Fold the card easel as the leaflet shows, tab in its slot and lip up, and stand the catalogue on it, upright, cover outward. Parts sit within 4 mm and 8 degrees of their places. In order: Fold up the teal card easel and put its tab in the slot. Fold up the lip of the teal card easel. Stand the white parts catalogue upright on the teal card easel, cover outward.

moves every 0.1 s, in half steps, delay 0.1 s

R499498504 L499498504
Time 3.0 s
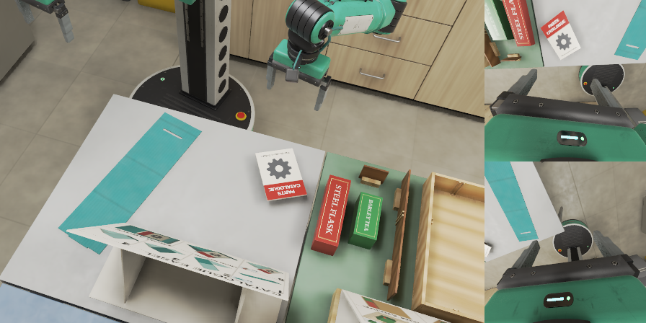C556 R397686466500600501413499549110e336669523 L541696431500600500412500548110e596681494

B501503505
B502512518
B504524534
B506535549
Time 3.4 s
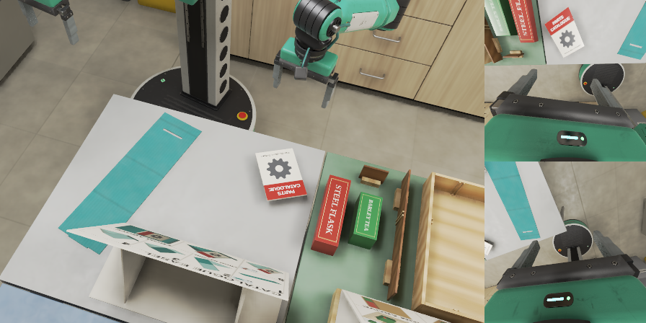C556 R406685460500600501410500544110e344669513 L552695433501600500410501544110e605681498

B507543560
B507547566
B506546566
B506542562
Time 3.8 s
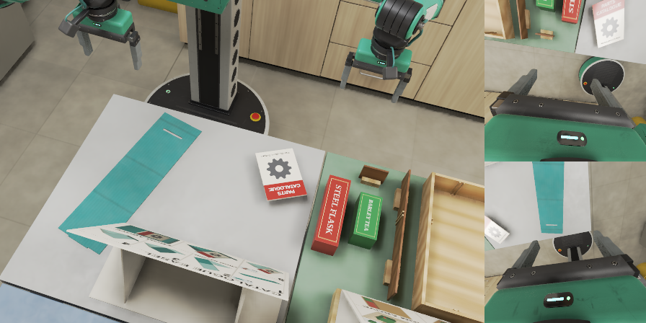C556 R448686440499600501404499527110e375669481 L597697440500600500403500526110e635682516

B505535552
B504526537
B503514520
L493494502
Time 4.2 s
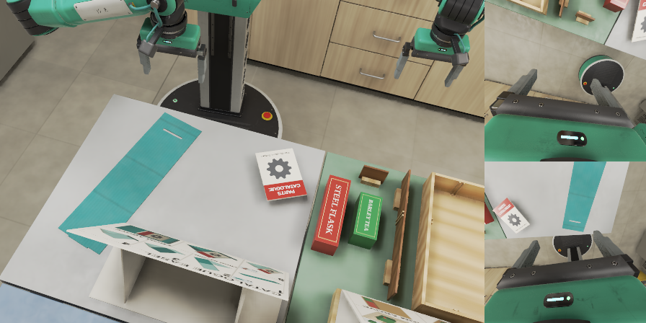C556 R475685433499600501401499516110e396669465 L622697450500600500401500515110e651681529

hold
hold
hold
hold
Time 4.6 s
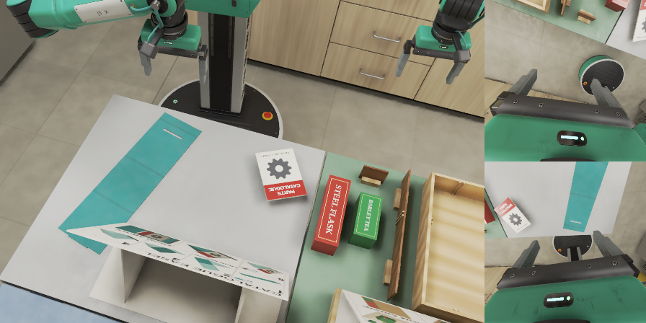C556 R473685432499600501401499515110e397669465 L621696450500600500401500515110e651681529

hold
hold
hold
E490500
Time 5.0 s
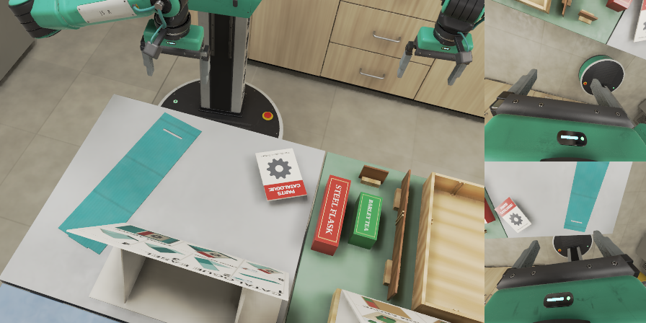C556 R474685432499600501401499516110e397669465 L621696450500600500401500515110e651681529

R500498503 L500498503 E465500
E432500
E400500
E380500
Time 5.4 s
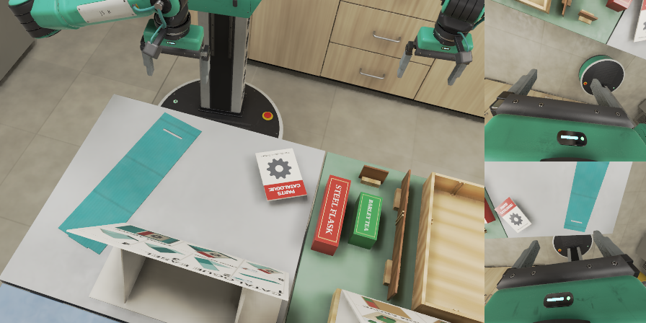C556 R474685432499600501401499516110e397669465 L621696450500600500401500515110e651681529

E377500
E392500
E424500
hold
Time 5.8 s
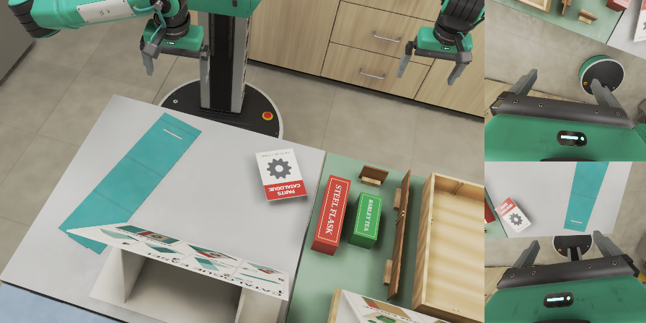C556 R474685432499600501401499516110e397669465 L621696450500600500401500515110e651681529

hold
L498498502
hold
hold
hold
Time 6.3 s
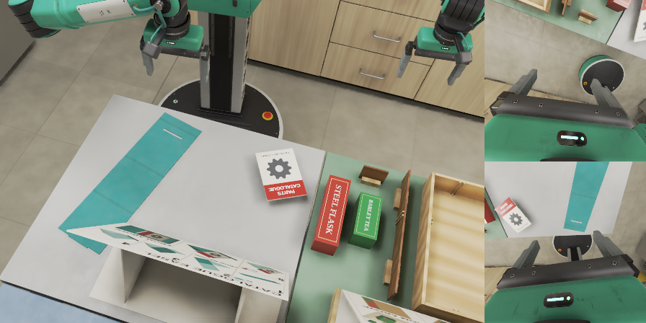C556 R474685432499600501401499516110e397669465 L621696450500600500401500515110e651681529

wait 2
L498498502500498500500
L498502502500496502500
L496506502500496502500
L496508504500494504500
L494510504500492504500
